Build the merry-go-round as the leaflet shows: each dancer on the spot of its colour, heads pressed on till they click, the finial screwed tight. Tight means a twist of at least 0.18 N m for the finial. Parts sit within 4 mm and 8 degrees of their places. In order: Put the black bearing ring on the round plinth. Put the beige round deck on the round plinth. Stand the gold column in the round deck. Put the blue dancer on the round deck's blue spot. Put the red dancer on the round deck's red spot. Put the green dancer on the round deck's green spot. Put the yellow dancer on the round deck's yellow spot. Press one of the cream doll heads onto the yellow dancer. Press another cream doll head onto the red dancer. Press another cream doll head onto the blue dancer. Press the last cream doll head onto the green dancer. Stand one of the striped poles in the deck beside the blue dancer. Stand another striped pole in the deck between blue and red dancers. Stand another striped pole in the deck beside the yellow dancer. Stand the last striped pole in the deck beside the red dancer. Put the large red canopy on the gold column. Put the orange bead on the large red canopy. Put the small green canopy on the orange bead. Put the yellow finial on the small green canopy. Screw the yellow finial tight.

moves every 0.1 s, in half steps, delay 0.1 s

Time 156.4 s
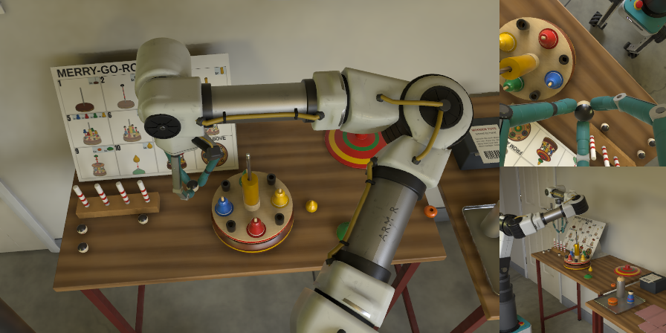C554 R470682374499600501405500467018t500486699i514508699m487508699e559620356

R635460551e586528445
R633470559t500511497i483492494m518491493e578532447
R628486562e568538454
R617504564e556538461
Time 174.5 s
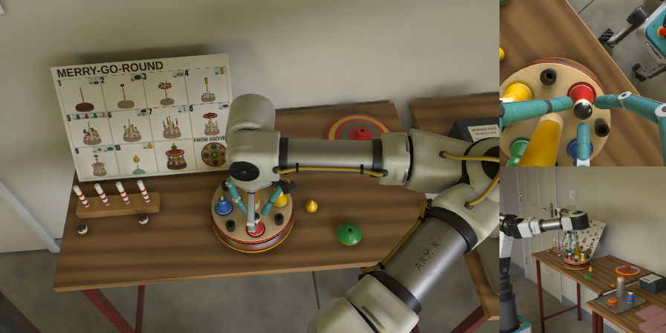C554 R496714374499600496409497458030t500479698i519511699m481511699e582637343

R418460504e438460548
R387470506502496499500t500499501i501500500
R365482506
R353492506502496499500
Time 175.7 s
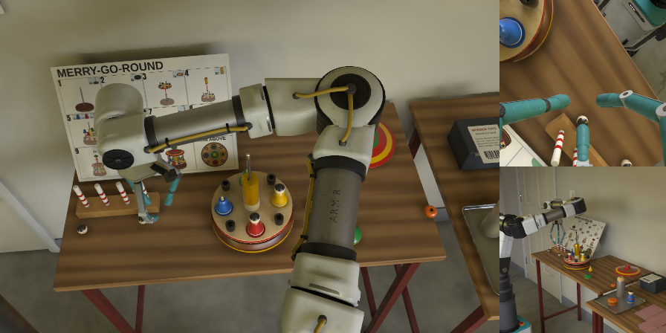C554 R440711378500600497412499453035t500476700i521512700m480512700e530627370

R355536505503496501500e364526511
R357540504503496501500e364532504
R359546504503496501500e364538497
R361552503504496502500e367544490
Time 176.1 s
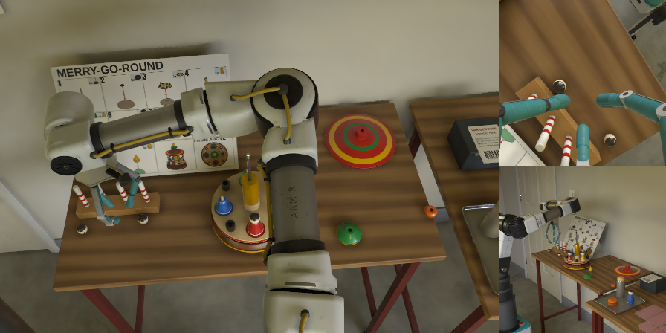C554 R418716380501600498413500452035t500476700i521512700m480512700e508631373

R371562504e376552485
R384570503504496502500e387554480
R417568502
R446558500
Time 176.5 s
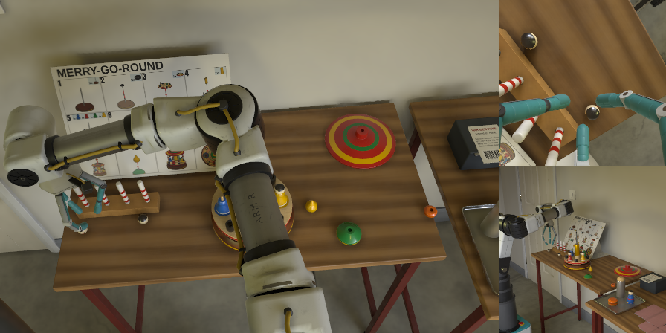C554 R397725381501600499413500450035t500476700i521512700m480512700e487638371

R474538500
hold
hold
hold
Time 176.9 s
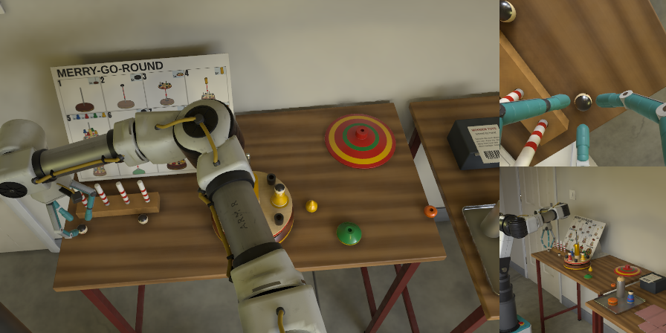C554 R390733381500600500414500449035t500476700i521512700m480512700e480643370

hold
hold
R499516498
R498532497
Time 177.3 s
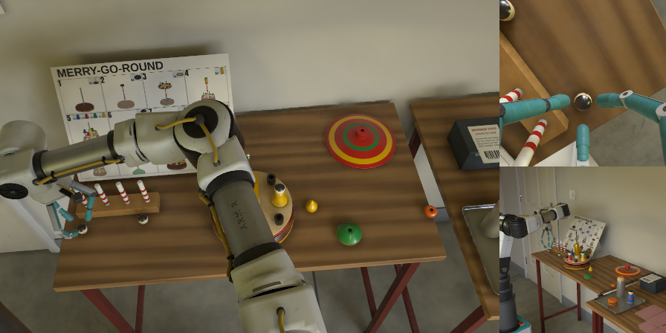C554 R390733381500600500414500449035t500476700i521512700m480512700e480643370

R500542496
R500538496
R501524497
R499512498
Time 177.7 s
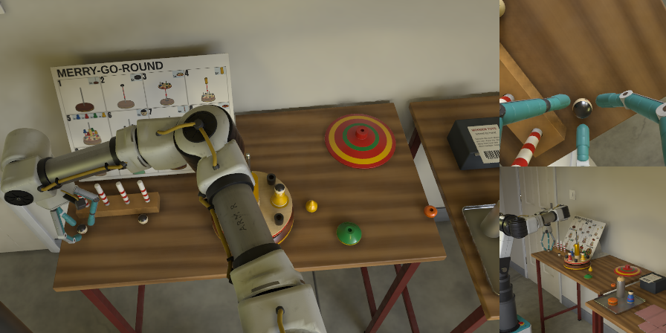C554 R390739381500600500414500449035t500476700i521512700m480512700e480646370

hold
hold
hold
hold
Rt500507500i495497500m505497500
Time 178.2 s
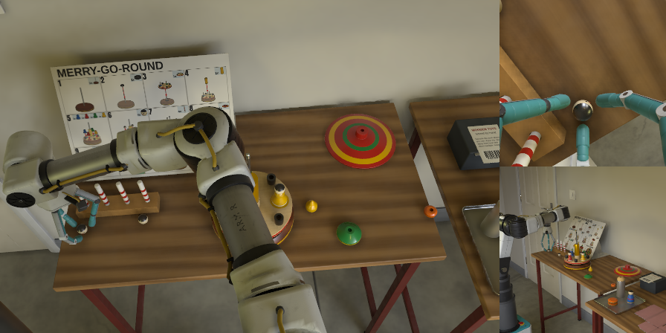C554 R390740381500600500414500449035t500476700i521512700m480512700e480647370

Rt500511500i490494500m510494500
Rt500504499i495497499m505497499
Rt500508497i490494496m510494496
Rt500512495i485492494m515491494
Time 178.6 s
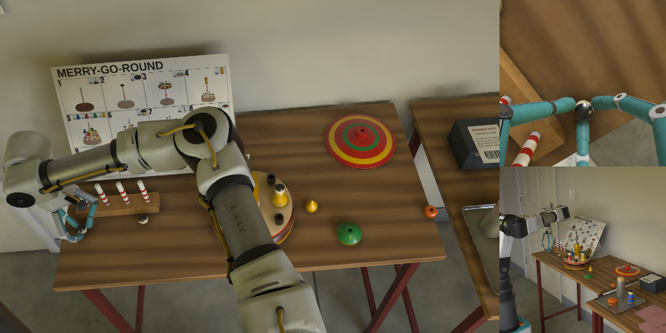C554 R390740381500600500414500449021t500484699i515508699m485508700e480647370

Rt500513496i485492494m515492494
R501490497t500511497
R501476497500498500500i485491495
R512454500e511470503
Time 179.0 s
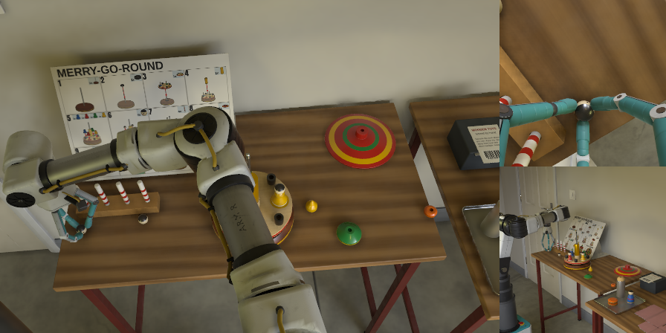C554 R390740381500600500414500449018t500486699i514508699m486508699e480647370

R533428501500496500500
R561410505500494500500
R590404506500492500500
R612410506499490498500e611444516
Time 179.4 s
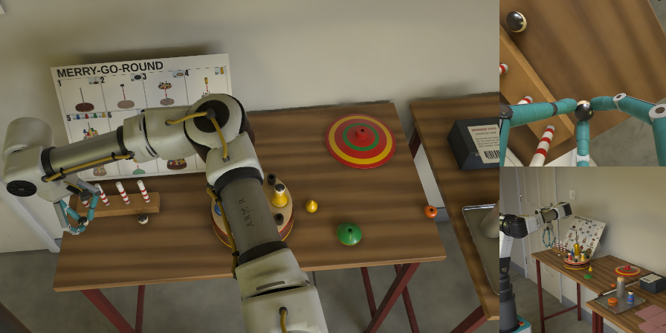C554 R396729382500600500415500447018t500486699i514508699m487508699e485641371

R627420509499490498500e625448512
R635430509499490498500
R640438510499490498500
R645444510499490498500
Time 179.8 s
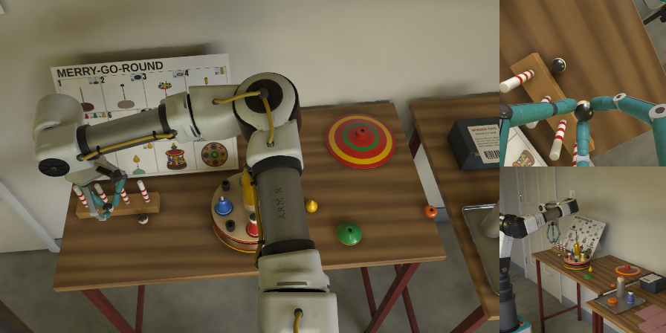C554 R416717383499600500418500443018t500486699i514508699m487508699e504632373

R646452509499492498500e642478486
R647456510499492498500e641478477
R649462509499492498500i484492494m515491495
R649468509499490498500
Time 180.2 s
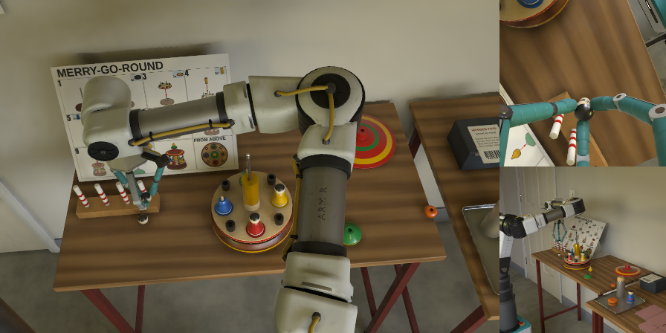C554 R439710385499600500421500439018t500486699i514508699m487508699e527628371

R649476509499490498500
R647486510501490497500e635512452
R642498509501492497500e623516448
R619510507501492497500e604518452
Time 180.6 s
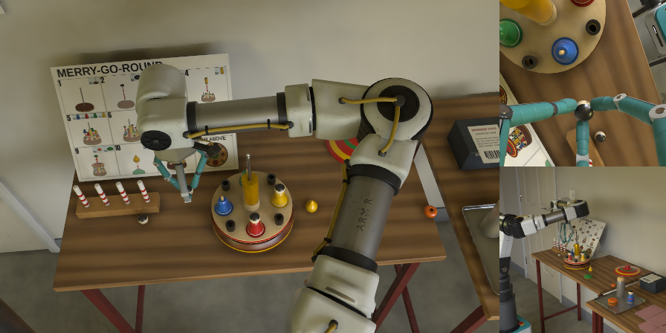C554 R463707387499600500424500435018t500486699i514508699m486508699e549628364

R588520505
R552524501499496498500
R525518499
hold
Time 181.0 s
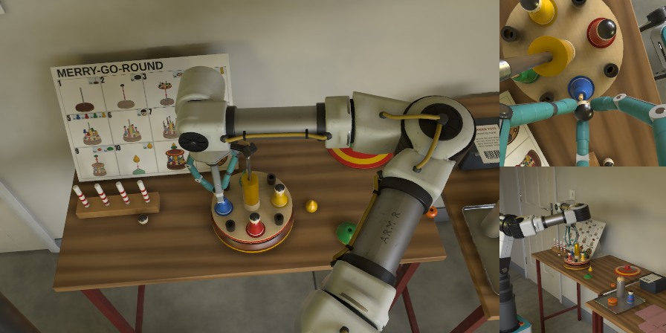C554 R477710387500600500426500432018t500486699i514508699m486508699e563631358

hold
hold
Rt500510497m516492494
hold
R499500498
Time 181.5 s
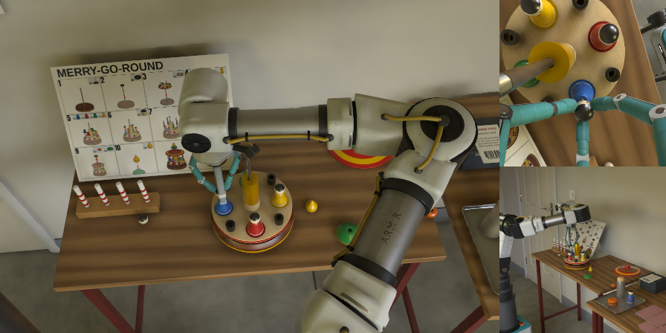C554 R477710388500600500427500432018t500486699i514508699m486508699e564632358

R501504502498500504500
R502508503495500508500
R502510503495500508500
R501510502495500508500
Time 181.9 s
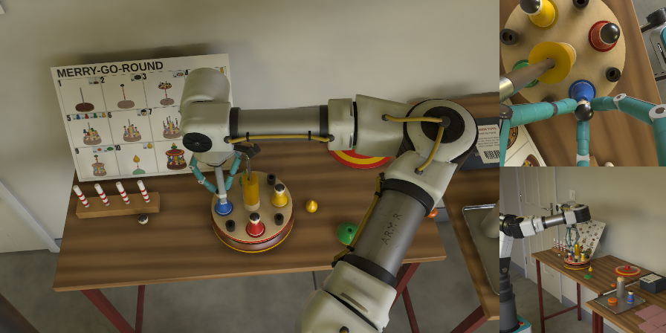C554 R478711388499600499427498432018t500486699i514508699m486508699e564633357

R499512498
R498512497
R498512497
R499508498
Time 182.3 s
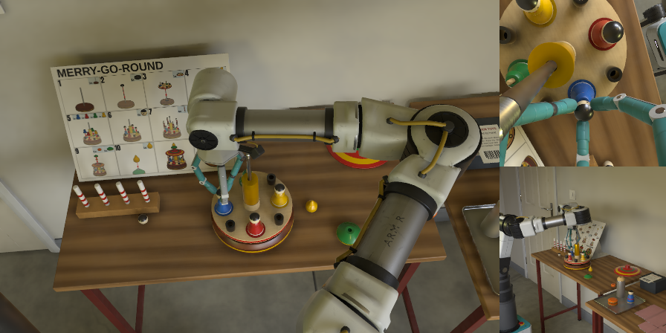C554 R478713388495600496427494432018t500486699i514508699m486508699e566635357

R499506498
hold
hold
hold
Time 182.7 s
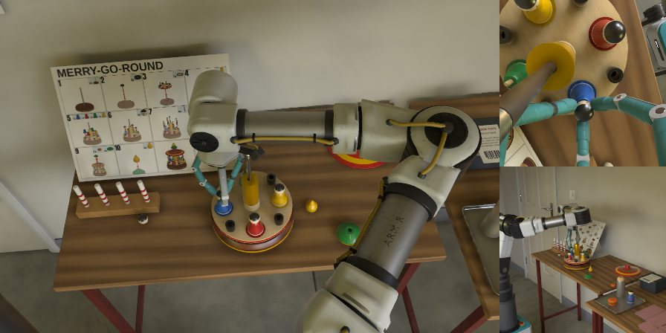C554 R478714388495600497427494432018t500486699i514508699m486508699e566635357

hold
Rt500512496i480489492m520489492
R498504497t500521492i470483485m531483485
R498508497t500525490i465480482m535481482
R496510498m536481481
R496514498i465480482
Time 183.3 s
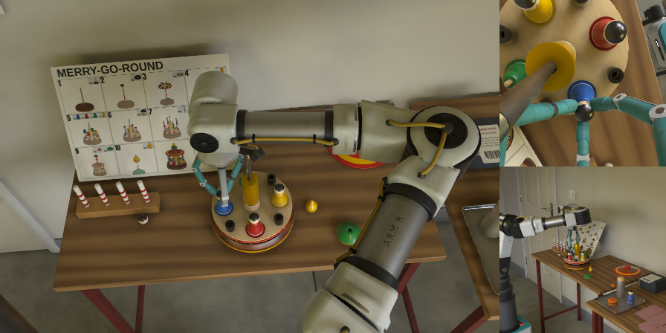C554 R477715388495600497427494432016t500487698i513508699m487508699e566636357

R495516496
R495516496i465481482
R495514496
hold
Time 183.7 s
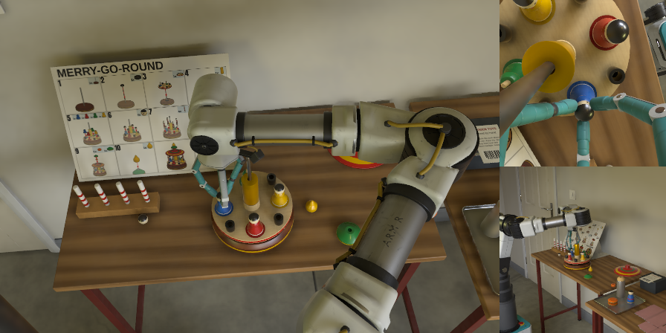C554 R477716388495600497427494432016t500487698i514508699m488508698e566636357

hold
R500500496t500518494i472486488m527485488
R502494496t500506498i490495497m509495497
R502492496t500499500i501500500m499500500
Rt500499500i501500500m499500500
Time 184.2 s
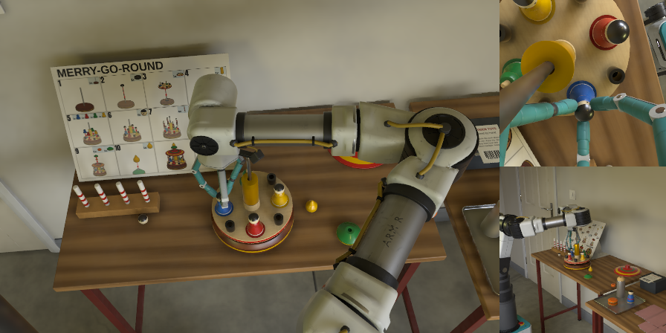C554 R477716388495600497427494432017t500487698i514508699m487508699e566636357

Rt500498500i501501500m499500500
Rt500498500i501501500m499501500
Ri501501500
R499494498
R499482498t500498500m498501500
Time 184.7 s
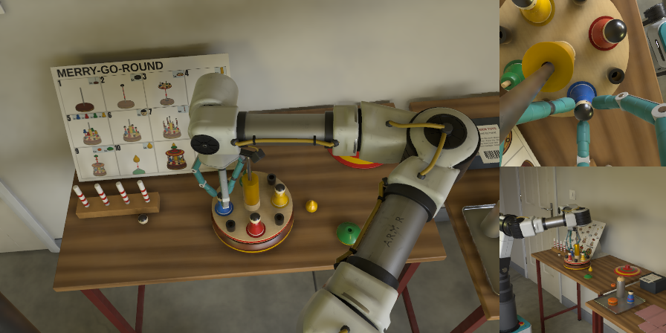C554 R478716388495600496427494432023t500483698i517509699m485510699e566636357

R494470499502500499500t500497501i501501500
R482464497
R465466496503502498500t500498501m499500500e474474511
R433478494505504497500
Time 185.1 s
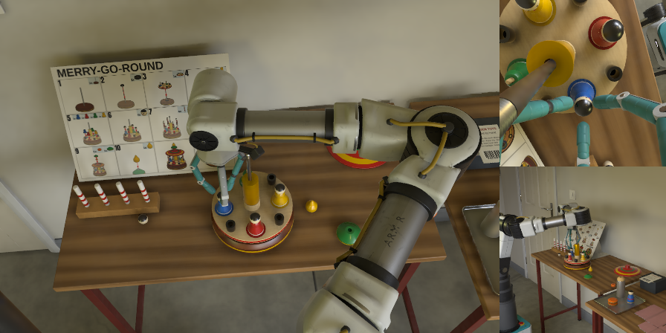C554 R477713388495600497427495432028t500480699i518510699m483511699e565635357

R404492493507506496500
R383508492509506495500
R371520492510506494500
R365532491510506494500e375500549
